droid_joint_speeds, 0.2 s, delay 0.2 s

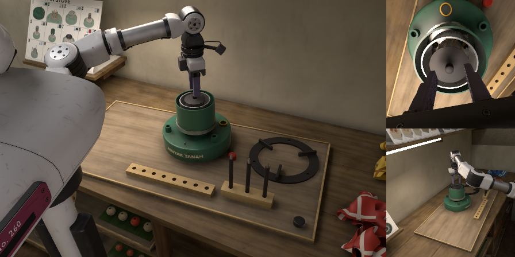R joints -23 111 85 83 70 98 1, 758 -199 229, 0 1 -100, -89 -46 -1, 42. Torso joints 560. Base. Camera -163 -446 779, 77 22 -60, 23 -97 -5

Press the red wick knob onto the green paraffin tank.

[0.58, 0.00, 0.14, -0.20, 0.00, 0.23, 0.28, 0.62, 0.000, 0.000, 0.000, 0.00]
